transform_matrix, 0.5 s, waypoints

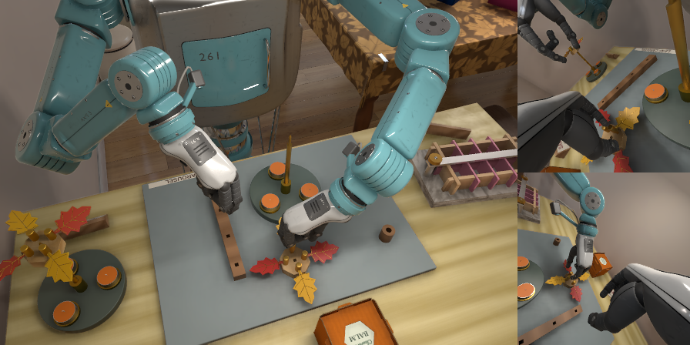R 519 -109 204, 0 0 -100, 87 50 0, 20, tips 15 22 125, 16 71 125, 6 44 74. L 564 26 77, -1 -1 -100, 0 100 -1, 18, tips 15 -24 125, 15 -69 126, 7 -44 68. Base. Camera 874 -144 715, -60 17 -78, 29 96 -1
right matrix: -0.497 0.868 0.000 0.519 0.868 0.497 -0.004 -0.109 -0.004 -0.002 -1.000 0.204; gripper: 0.020; thumb: 0.015 0.022 0.125; index: 0.016 0.071 0.125; middle: 0.006 0.044 0.074
left matrix: -1.000 0.002 -0.008 0.564 0.002 1.000 -0.012 0.026 0.008 -0.012 -1.000 0.077; gripper: 0.018; thumb: 0.015 -0.024 0.125; index: 0.015 -0.069 0.126; middle: 0.007 -0.044 0.068
base: 0.000 0.000 0.000

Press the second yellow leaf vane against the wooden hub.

right matrix: -0.493 0.870 0.000 0.519 0.870 0.493 0.004 -0.109 0.003 0.002 -1.000 0.204; gripper: 0.021; thumb: 0.015 0.022 0.124; index: 0.015 0.071 0.126; middle: 0.006 0.043 0.074
left matrix: -1.000 0.002 -0.007 0.564 0.002 1.000 -0.010 0.036 0.007 -0.010 -1.000 0.069; gripper: 0.021; thumb: 0.015 -0.022 0.125; index: 0.015 -0.071 0.126; middle: 0.006 -0.043 0.073
base: 0.000 0.000 -0.001
